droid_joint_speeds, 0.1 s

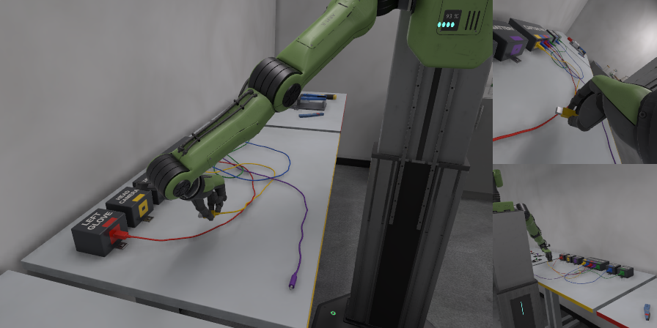R joints 45 28 16 -114 148, 364 -462 72, -25 9 -96, -97 -2 25, 9, tips 13 33 124, 24 57 126, 6 57 125, -10 42 56. Torso joints 872. Base. Camera 984 -109 517, -84 -35 -41, -39 92 -1

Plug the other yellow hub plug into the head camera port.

[-0.03, 0.01, 0.07, -0.04, 0.00, 1.00, 0.000, 0.000, 0.000, 0.000, 0.000, 0.000, 0.000, 0.000, 0.000, 0.000, 0.000, 0.000, 0.000, 0.068, 0.000, -0.11]
